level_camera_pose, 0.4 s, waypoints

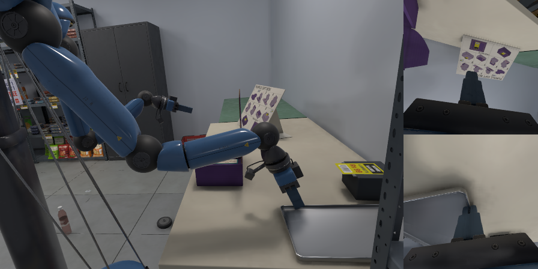R 238 399 581, 39 92 -5, 12 0 99, 2. L -81 207 1160, 89 38 24, -26 0 96, 0. Base. Camera 1222, -3 28 96, 100 9 0
R560600395539592495512500599002 L480552540589538524474500596000 B500500500

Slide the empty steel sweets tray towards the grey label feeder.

R564600395541591495512500599034
